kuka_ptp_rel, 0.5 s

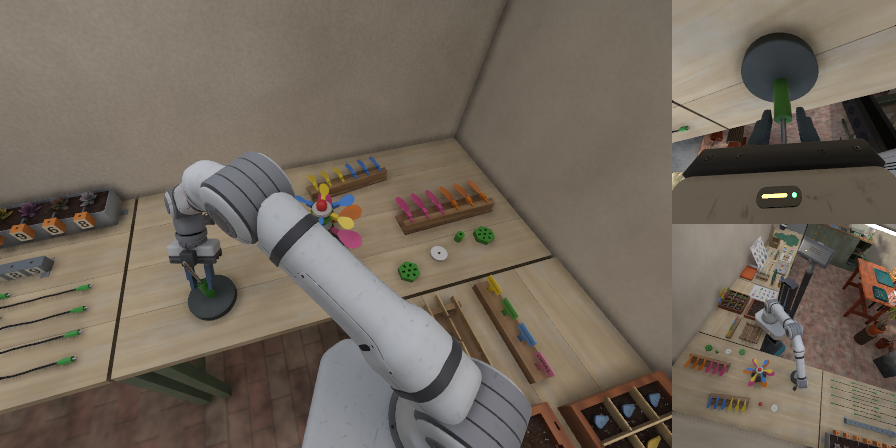R joints -63 61 72 25 70 39, 252 570 96, -49 -10 -86, 19 -98 1, 34. Torso joints 598. Base. Head 11 53. Camera -4 165 801, 59 12 -80, 20 -98 0

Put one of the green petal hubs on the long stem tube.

PTP_REL {A1 3.23, A2 -5.38, A3 -2.89, A4 -2.12, A5 8.36, A6 0.32}
GRIP(72.5)
